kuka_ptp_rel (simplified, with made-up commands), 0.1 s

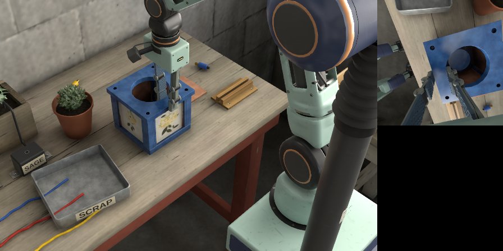R joints 8 16 9 113 -4 51 -86, 459 0 148, 1 -1 -100, 100 -1 1, 30. Torso joints 364. Base. Camera -294 657 1025, 51 -50 -70, -69 -72 0

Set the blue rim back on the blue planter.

PTP_REL {A1 0.03, A2 0.19, A3 0.01, A4 -0.19, A5 0.05, A6 0.20, A7 -0.06}
GRIP(0.4)
